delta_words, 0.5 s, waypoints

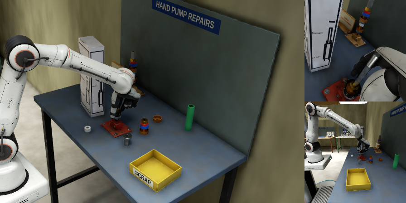R -109 878 1406, -23 97 8, 34 0 94, 65, tips 21 23 176, 34 110 178, 9 109 178, -14 57 94, -30 55 84. Camera 981, 3 50 86, 100 -7 0

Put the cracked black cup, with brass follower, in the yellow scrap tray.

R right 0 tipaway 0 close 11t501505500i500492500m500494500r500499500l500501500
